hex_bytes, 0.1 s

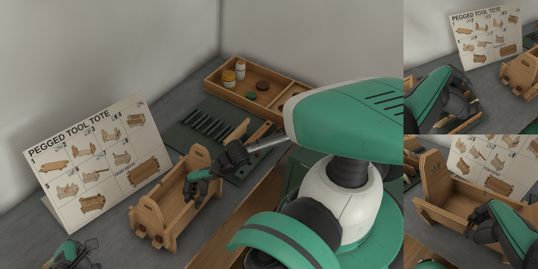R -21 1038 758, -14 89 -44, -86 11 49, 6, tips 15 36 126, 21 57 124, 4 57 122, -12 69 122, -28 71 110. L -269 937 517, 38 86 33, 65 0 -76, 20, tips 15 -22 124, 15 -71 125, 6 -44 74, -10 -40 66, -21 -39 60. Base. Camera 1131, 0 70 71, 100 0 0

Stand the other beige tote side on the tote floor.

7E2805834800800800FFF800800800800800800800800800800800800800800800800800800800800800CAE800800800800800800800800800800800800800800800800800800
